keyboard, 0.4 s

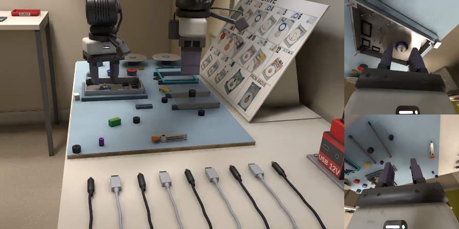R 45 211 750, 0 100 0, -2 0 -100, 41. L -168 296 908, 0 100 0, -89 0 -46, 40. Base. Camera 347, 1 40 92, 100 -3 0

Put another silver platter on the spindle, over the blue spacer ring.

L> d2 r23 w28 e11 z40
